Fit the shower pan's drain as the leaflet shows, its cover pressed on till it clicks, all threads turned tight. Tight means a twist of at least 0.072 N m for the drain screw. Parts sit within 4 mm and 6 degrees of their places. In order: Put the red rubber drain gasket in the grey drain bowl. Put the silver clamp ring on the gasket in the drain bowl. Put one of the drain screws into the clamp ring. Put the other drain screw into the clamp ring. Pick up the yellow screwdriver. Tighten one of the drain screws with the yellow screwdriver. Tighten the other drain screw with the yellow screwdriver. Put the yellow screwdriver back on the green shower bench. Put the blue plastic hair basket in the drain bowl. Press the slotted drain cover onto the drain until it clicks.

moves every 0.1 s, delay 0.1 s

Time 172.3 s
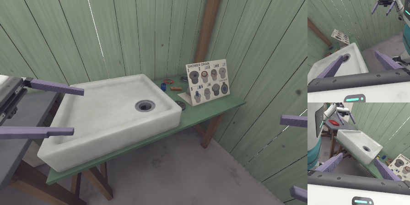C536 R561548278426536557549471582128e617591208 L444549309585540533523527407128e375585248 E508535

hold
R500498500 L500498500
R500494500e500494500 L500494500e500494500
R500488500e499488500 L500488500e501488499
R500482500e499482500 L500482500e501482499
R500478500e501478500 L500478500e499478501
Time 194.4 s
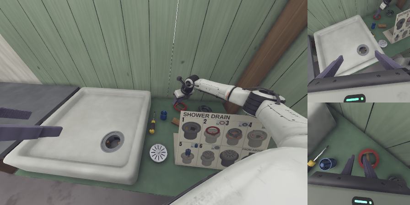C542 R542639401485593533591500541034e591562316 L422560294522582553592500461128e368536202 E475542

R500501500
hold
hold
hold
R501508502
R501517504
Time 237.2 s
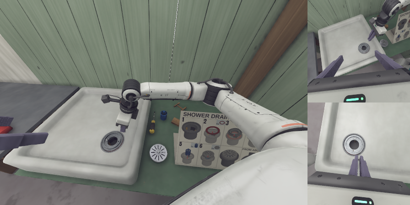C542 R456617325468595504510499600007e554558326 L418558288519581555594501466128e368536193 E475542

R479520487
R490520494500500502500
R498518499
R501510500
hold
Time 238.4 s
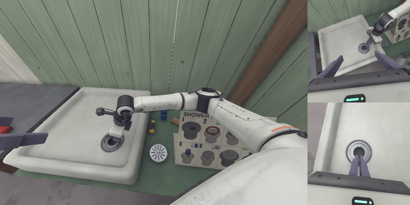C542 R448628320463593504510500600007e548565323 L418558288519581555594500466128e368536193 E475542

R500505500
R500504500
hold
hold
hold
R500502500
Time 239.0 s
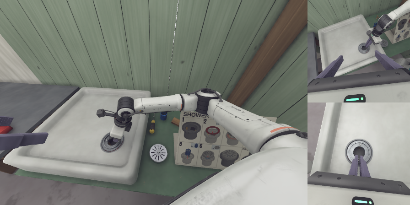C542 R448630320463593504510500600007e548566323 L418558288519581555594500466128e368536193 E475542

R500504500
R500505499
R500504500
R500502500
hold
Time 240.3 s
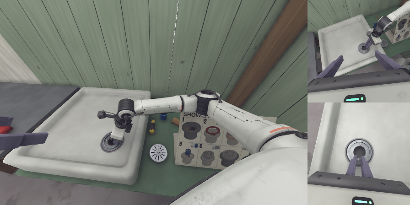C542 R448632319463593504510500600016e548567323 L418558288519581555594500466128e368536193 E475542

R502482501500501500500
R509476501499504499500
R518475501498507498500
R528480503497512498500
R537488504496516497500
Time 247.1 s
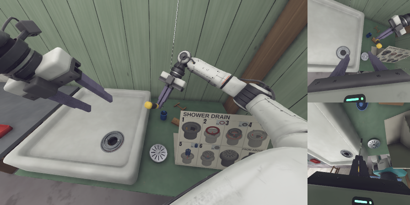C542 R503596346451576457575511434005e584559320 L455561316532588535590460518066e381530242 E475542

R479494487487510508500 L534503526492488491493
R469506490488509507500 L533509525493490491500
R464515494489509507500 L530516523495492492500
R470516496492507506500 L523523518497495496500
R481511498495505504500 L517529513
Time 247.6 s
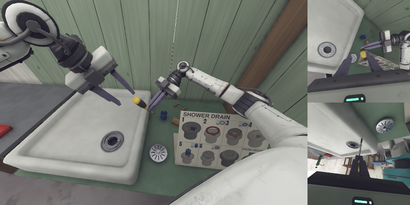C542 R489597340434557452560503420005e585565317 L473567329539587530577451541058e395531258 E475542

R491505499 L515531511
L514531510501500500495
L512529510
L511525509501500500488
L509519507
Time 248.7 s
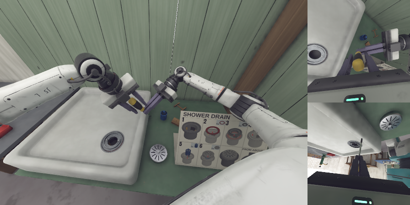C542 R485599339431555453558502418005e584568317 L483588337539587531577451541046e403542265 E475542

L500500500500500500460
L500500500500500500462
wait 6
R500500500500500500535
hold
hold
hold
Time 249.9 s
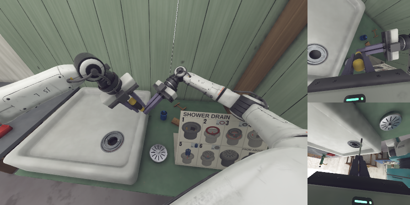C542 R485599339431555453558503418013e584568317 L483588337539587531577451541030e403542265 E475542

hold
hold
R502498501
R507494505
R514489510
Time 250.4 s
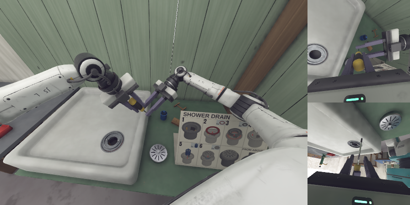C542 R486598340431555453558502418040e584568317 L483588337539587531577451541030e403542265 E475542

R520484514
R520484514 L498500500499500501500
R516488510 L492501501497500503500
R509493506 L485502502494500507500
R504497502 L477502503492500511500
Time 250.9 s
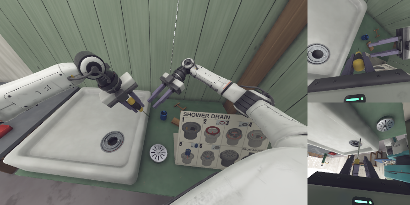C542 R495591346431555453558503418040e586564318 L480589337536589527579455543030e404541265 E475542

L472504503490500514500
R500500500 L470508503489500515500
L470511503489500515500
L471513504490500514500
L476512503492500512500
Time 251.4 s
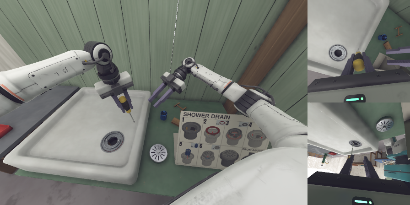C542 R496591346431555453558502418040e586563318 L465593339511599508587486548030e414534271 E475542

L483510502494500508500
L490506501497500505500
L496502500
hold
hold
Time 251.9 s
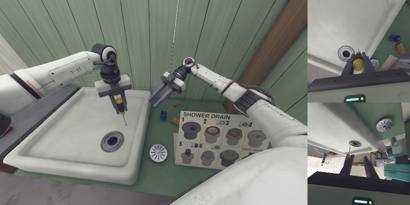C542 R496591346431555453558502418040e586563318 L458597339500600500587500549030e422534274 E475542

hold
hold
L498500496500497500500
L496501490500493500500
L493502483500489500500
L491502477499485500500
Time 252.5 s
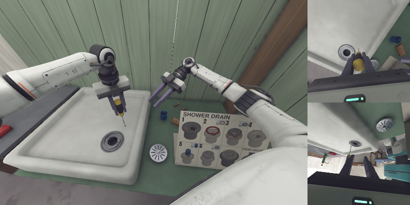C542 R496591346431555453558502418040e586563318 L457597336500600501584500555030e419534273 E475542

L490503474499483500500
L490503473499483500500
L490503474499484500500
L491503477500485499500
L494507485500490500500
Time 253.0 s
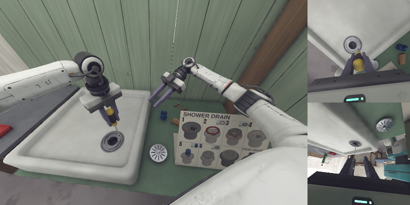C542 R496591346431555453558502418040e586563318 L451599322500600501563500578030e404535266 E475542

L497510493499492500500
L499508498499480500500
L499502500500465500500
L500500500500458500500
L500499500500457500500
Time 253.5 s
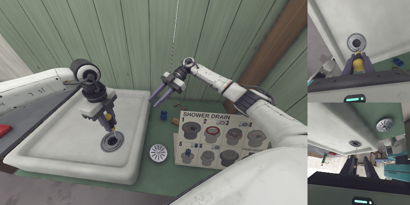C542 R496591346431555453558502418040e586563318 L450602319500600500524500597030e400536263 E475542

L500500500500457500500
L500500500500460500500e500496500
L500500500500475500500
L500500500500491500500
hold
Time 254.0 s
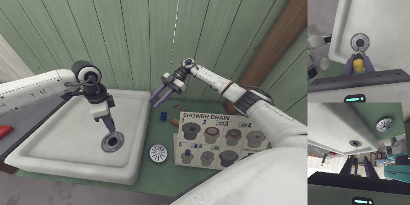C542 R496592346431555453558503418040e586564318 L450603319500600500462500592030e400536263 E475542

L500499500
hold
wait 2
L501501500
L501503499
L501507499
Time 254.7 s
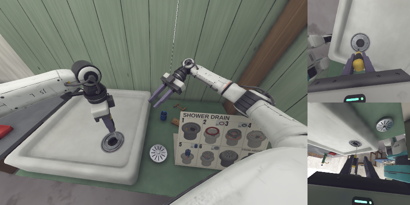C542 R496592346431555453558502418040e586564318 L450603319500600500461500592030e400536263 E475542

L500510500500504500500
L500507500500522500500
L500507500500541500500
L500507500500550500500
L500506500500552500500
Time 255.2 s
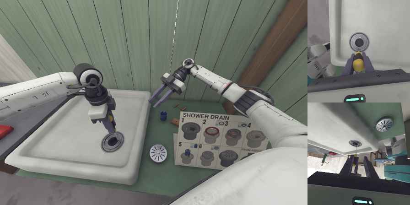C542 R496592346431555453558503418040e586564318 L450605319500600500493500600029e400537264 E475542

L500506500500552500500
L500506500500552500500
L500506500500552500500
L500506500500553500500
L500506500500553499500
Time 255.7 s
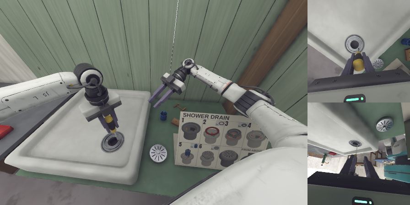C542 R496592346431555453558503418040e586564318 L450605319499600500584500553029e400538264 E475542

L500506500499552499500
L500506499499552500500
L500506499500552500500
L499506499500552500500
L499506500499552500500
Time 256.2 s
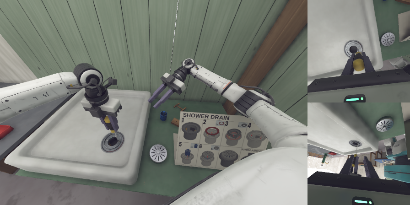C542 R496592346431555453558503418040e586564318 L450605319499600501595501468029e400538263 E475542

L499506500499552500500
L499506500500552500500
L499506500500552500500
L499506500500552500500
L500506500500552500500
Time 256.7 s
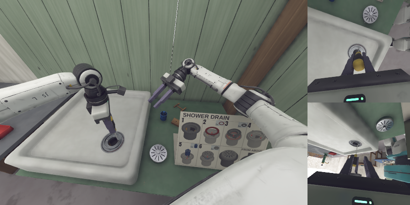C542 R496592346431555453558503418040e586564318 L450605319500600500516500401029e400539263 E475542

L500506500500552500500
L500506501500552500500
L499506501500552500500
L500506501500552500500
L500506500500552500500
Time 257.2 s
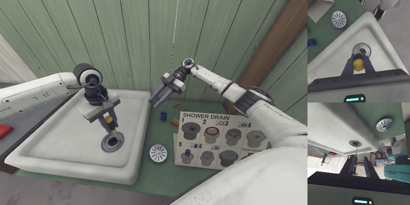C542 R496592346431555453558503418040e586564318 L450605319500600500434500425029e400539263 E475542

L500506500500552500500
L500506501500552500500
L500506501500552499500
L500506501500549499500
L500506500500531500500
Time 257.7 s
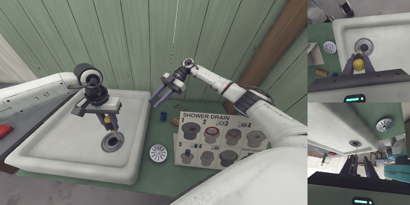C542 R496592346431555453558503418040e586564318 L450605319499600500401500513029e400539264 E475542

L500506500501511500500
hold
hold
L500501500500492499500
L500496500500482500500
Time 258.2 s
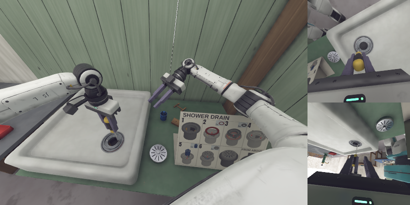C542 R496592346431555453558503418040e586564318 L450605319500600500408499540029e400539263 E475542

L500494500500468500500
L501496500500456500500e500495500
Re500500500 L500499500500451500500e499495500
L500501500500450500500
L500500500500450499500
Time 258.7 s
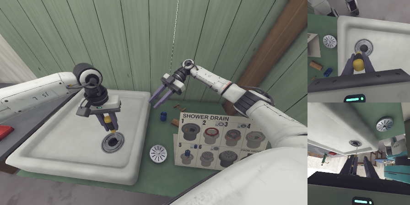C542 R496593346431555453558503418040e586564318 L450604319499600500403499475029e400538263 E475542

L500498500501450499500
L500500499500450500500
L500500500500450500500
L501500501500450500500
L501500500500450500500
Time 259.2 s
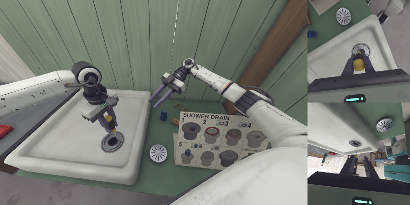C542 R496592346431555453558502418040e586564318 L450604319500600500465500406029e400537263 E475542

L500500500500450500500
L500500500501450500500
L500500500501450500500
L500500500500450499500
L500500500500450499500
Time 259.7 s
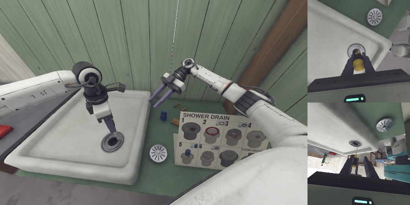C542 R496592346431555453558502418040e586564318 L450604319499600501556501417029e400537263 E475542

L500500500500450500500
L500500500500450500500
L500500500500450500500e500496500
L500500500500450500500
L500500500500450500500
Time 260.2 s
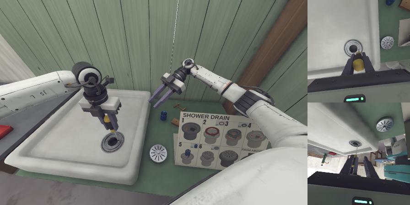C542 R496592346431555453558502418040e586564317 L450604319500600500600500499029e400537263 E475542

L500500500500450500500
L500499500500450500500
L500499500500450500500
L500500500500452500500
L500504500500463500500
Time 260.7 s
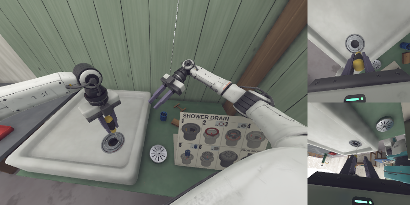C542 R496593346431555453558502418040e586564317 L450605319500600500558500581029e400537263 E475542

L500508500500480500500
L500506500500511500500
L501503500500539500500
L501503500500552499500
L500504500500555499500
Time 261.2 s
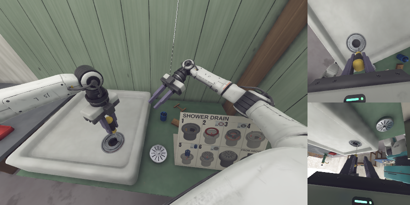C542 R496593346431555453558503418040e586564318 L450606319499600500552500585029e400538263 E475542

L501504500500555499500
L501503500500554500500
L501504500500554500500
L501504500500555499500
L500504500500555499500
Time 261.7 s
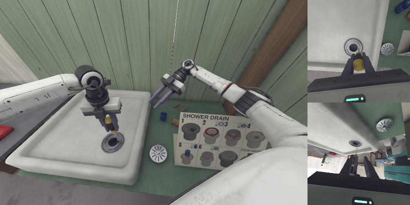C542 R496593346431555453558503418040e586564318 L450606319499600500600501501029e400538263 E475542

L501504500500555499500
L501504500500555500500
L501504500500555500500
L500504500499555499500
L500504500499554499500
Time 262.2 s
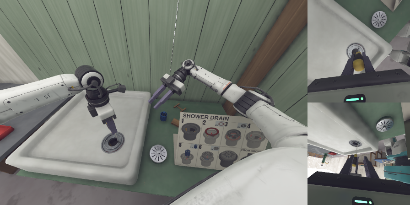C542 R496593346431555453558503418040e586564318 L450606319499600501552501415029e400538263 E475542

L500504499500554499500
L500504499500555500500
L500503500500555500500
L500503500499555500500
L500503500499554500500
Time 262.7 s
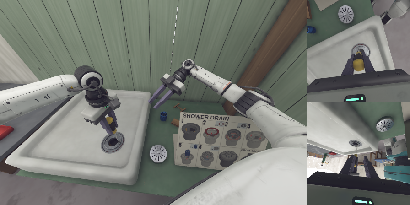C542 R496593346431555453558503418040e586564318 L450607319499600501454500411029e400539263 E475542

L500503500500554500500
L500503500500555500500
L500503500500555500500
L500503500500554500500
L500503500500550500500
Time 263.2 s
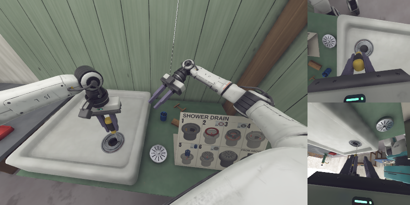C542 R496593346431555453558503418040e586564318 L450607319499600500400499493029e400539263 E475542

L500503500500532500500
hold
hold
L500503500500501499500
hold
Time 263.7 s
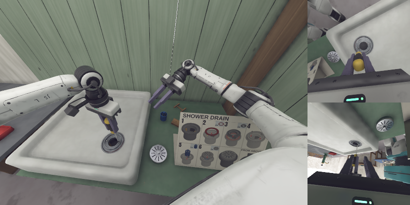C542 R496593346431555453558503418040e586564318 L450607319499600500408499539029e400539263 E475542

hold
Re500505501 L500498500500493500500
L500495500500482500500
L500495500500468500500
L500496500500456500500
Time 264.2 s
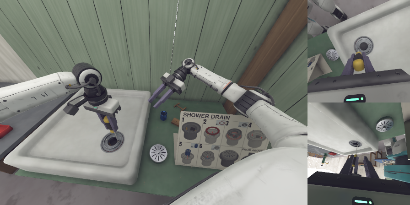C542 R496591346431555453558502418040e586564317 L450604319500600500404500527029e400538263 E475542

L500499500500451499500
L500500500500451499500
L500500500500450500500
L501500500500450500500
L501500500500450500500
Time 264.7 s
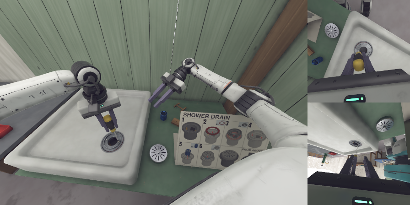C542 R496591346431555453558502418040e586564318 L450603319500600500419500441029e400538263 E475542

L500500500500450500500
L500500500500450500500
L500500500500450500500
L500500500500450500500
L500500500501450500500
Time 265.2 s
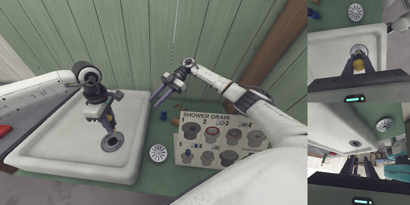C542 R496591346431555453558502418040e586564318 L450603319500600500502500400029e400538263 E475542

L501499500501450500500
L500499500500450500500
L500500500500450499500
L500500500500450500500e500497500
L500500500500450500500
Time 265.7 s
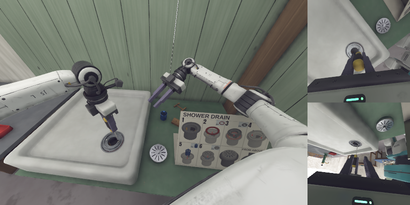C542 R496591346431555453558502418040e586564318 L450603319500600500583500444029e400538263 E475542

L500500501500450500500
L500501500500450500500
L500499500500450500500
L500499500501450500500
L500500500500450500500
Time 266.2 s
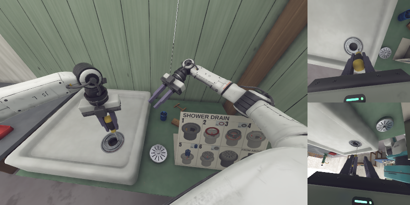C542 R496592346431555453558502418040e586564317 L450605319500600500593500536029e400538263 E475542

L500500500500450500500e501495500
L500500500500452500500
L500503500500463500500
L499507500500480500500
L500507500500511500500
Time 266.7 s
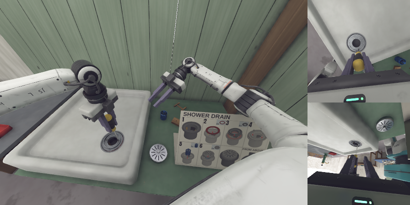C542 R496590346431555453558503418040e586563318 L450603319500600500532500595029e400535263 E475542

L501503500500539500500
L501503500500552500500
L500503500500555499500
L500503500500554499500
L501503500500554500500
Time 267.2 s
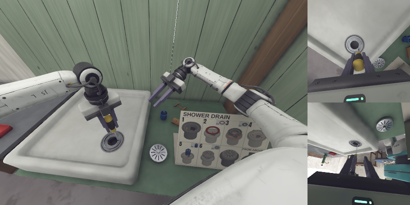C542 R496591346431555453558503418040e586563318 L450604319499600500582500557029e400536263 E475542

L501503500500555500500
L501503500500555500500
L500503500500555499500
L500503500500555499500
L501503500500554500500
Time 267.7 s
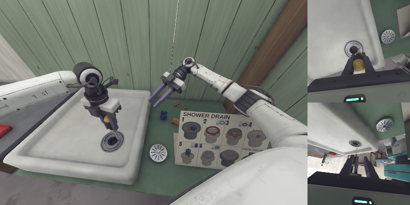C542 R496591346431555453558503418040e586563318 L450604319499600500592501460029e400537263 E475542

L501503499500554500500
L500503499500555500500
L500503500499555499500
L500503500499555499500
L500503499500555500500
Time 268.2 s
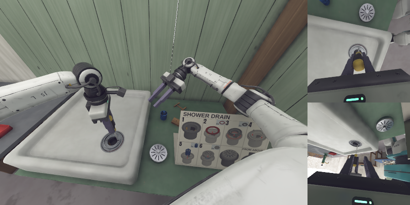C542 R496590346431555453558503418040e586563318 L450604319499600500514500401029e400537263 E475542

L501503499500555500500
L500503500499554500500
L500503500499554500500
L500503500499555500500
L500503500500555500500e500498500
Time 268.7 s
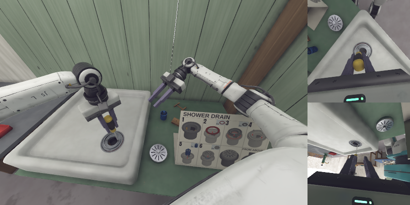C542 R496591346431555453558503418040e586563318 L450604319499600500423500437029e400538263 E475542

L500503500500554500500
L500503500500554500500
L500503500500551500500
L500503500500532500500
L500503500500512500500
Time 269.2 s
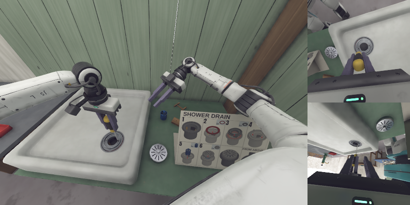C542 R496590346431555453558503418040e586563318 L450604319499600500405499531029e400537263 E475542

hold
hold
L500499500500493499500
L500495500500482499500
L500494500500468500500
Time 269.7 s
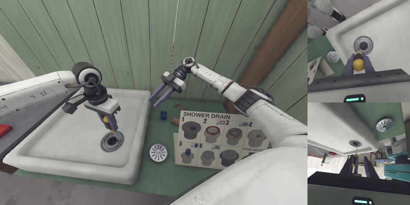C542 R496590346431555453558503418040e586563318 L450604319500600500407500536029e400537263 E475542

L500497500500457500500
L501500500500452500500
L500500500500450499500
L500500499500450499500
L500500499500450500500
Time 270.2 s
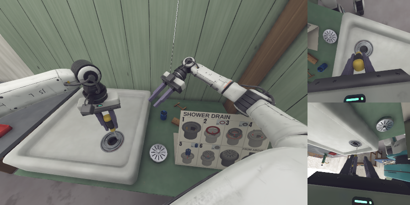C542 R496590346431555453558502418040e586563318 L450602319500600500409500458029e400536263 E475542

L500500500500450500500
L501500501500450500500
L500500500500450500500
L500499500500450500500
L500499500500450500500
